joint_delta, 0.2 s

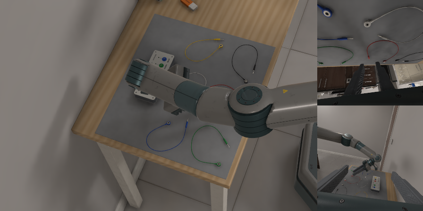R joints 58 30 -20 79 -68 86 -50, 700 -151 335, 4 97 -23, 100 -4 0, 128. L joints 82 21 -106 46 -56 114 -146, 591 230 46, -76 -11 -64, 14 -99 0, 34. Torso joints 772. Camera 459 905 1409, 19 -42 -89, -97 -23 -10

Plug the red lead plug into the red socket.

L496500499500498497498494
